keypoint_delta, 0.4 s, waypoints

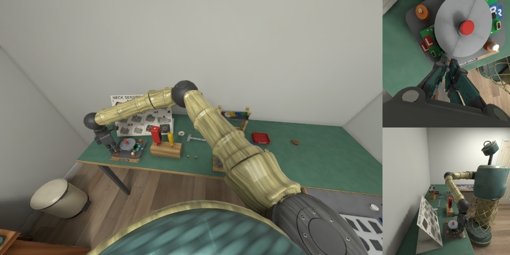R -483 651 482, 1 100 -1, 68 -1 -73, 8. Base. Head -24 44. Camera 725, 0 69 72, 100 0 0

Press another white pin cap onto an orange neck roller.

R500505499505500495495500506 B500500500
